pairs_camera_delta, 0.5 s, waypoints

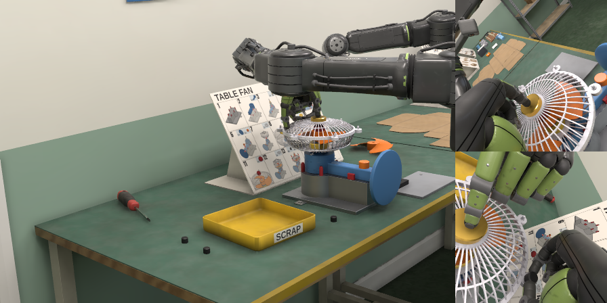R 207 -81 1779, 6 97 25, -96 12 -26, 2, tips 18 34 107, 18 58 108, 7 44 67, -9 40 59, -21 40 54. L 189 -85 1654, 21 92 34, -86 34 -38, 55, tips 15 1 125, 15 -95 126, 7 -44 74, -10 -40 66, -22 -39 59. Base. Camera 557, -5 -97 -25

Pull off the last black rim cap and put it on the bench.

R: position x=-1 y=-5 z=-2 rotation rx=+0.0 ry=-0.1 rz=+0.1 grip=-2 thumb thumb_x=+2 thumb_y=+17 thumb_z=-11 index index_x=+4 index_y=-17 index_z=-11 middle middle_x=+0 middle_y=+1 middle_z=-4 ring ring_x=+0 ring_y=+1 ring_z=-3 little little_x=+0 little_y=+1 little_z=-2 | L: position x=-1 y=+13 z=+1 rotation rx=-1.6 ry=-0.6 rz=+2.1 grip=-15 thumb thumb_x=+0 thumb_y=+0 thumb_z=+0 index index_x=+1 index_y=+16 index_z=+1 middle middle_x=+0 middle_y=+0 middle_z=+0 ring ring_x=+0 ring_y=+0 ring_z=+0 little little_x=+0 little_y=+0 little_z=+0 | base forward=+0 left=+0 turn_left=+0.0
